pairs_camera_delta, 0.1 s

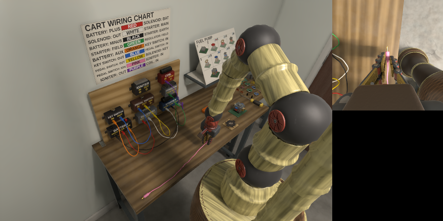R 239 179 1115, 6 60 80, 72 53 -45, 11. Camera 1833, 1 -76 -65

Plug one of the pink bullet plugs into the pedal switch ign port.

position x=-18 y=-41 z=-30 rotation rx=-1.0 ry=-7.1 rz=-6.9 grip=-11
